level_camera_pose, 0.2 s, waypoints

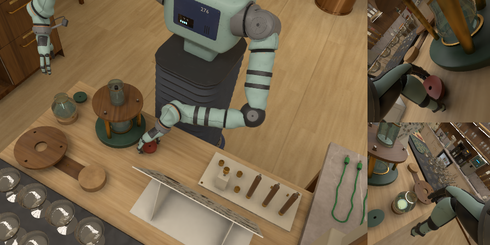R -448 883 937, 0 100 0, 3 0 -100, 75, tips 13 -4 104, 18 83 106, 3 83 105. L -53 1098 719, 0 100 0, 85 0 52, 68, tips 13 1 105, 17 -79 106, 4 -79 105. Base. Camera 1115, 6 79 61, 100 -8 0
R388721484500600500503500400075t500500500i500500500m500500500 L487774430500600500585500552068t500500500i500500500m500500500 B500500500

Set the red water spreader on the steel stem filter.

L487774430500600500585500552061t500496500i500502500m500505500
